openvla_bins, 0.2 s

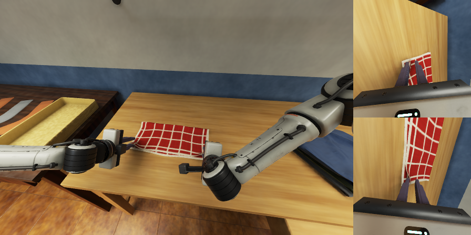R 126 152 513, 11 6 99, 12 -99 5, 20. L -212 115 553, 11 6 99, 11 -99 5, 20. Base. Head 0 42. Camera 1289, 0 -74 -67

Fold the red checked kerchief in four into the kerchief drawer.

127 129 123 126 128 128 39 127 130 123 124 129 129 39 128 128 128 128 128
